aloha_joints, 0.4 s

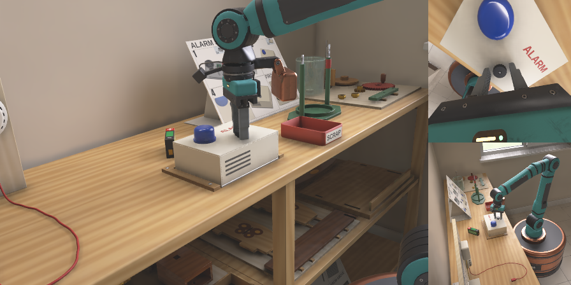R joints -3 -16 123 0 74 140, 477 23 90, 0 0 -100, 69 -72 1, 40. Camera 84 771 358, 50 -80 -33, -86 -51 -6
[-0.057, -0.287, 2.140, -0.005, 1.283, 2.437, 0.37]

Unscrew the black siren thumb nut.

[-0.057, -0.284, 2.137, -0.005, 1.285, 2.606, 0.00]
